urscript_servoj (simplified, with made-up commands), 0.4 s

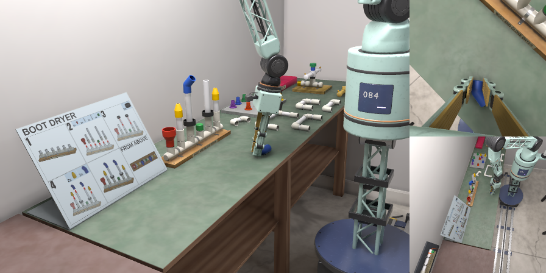R joints 42 61 138 4 -31 8, 425 -372 29, 12 -16 -98, -81 -59 0, 29. Torso joints 345. Base. Camera 1804 311 650, -78 -53 -34, -54 84 -6
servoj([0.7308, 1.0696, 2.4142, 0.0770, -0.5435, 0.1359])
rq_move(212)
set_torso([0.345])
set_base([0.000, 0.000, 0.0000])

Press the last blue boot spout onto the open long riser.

servoj([0.7266, 0.9968, 2.3939, 0.1881, -0.4205, 0.1234])
rq_move(255)
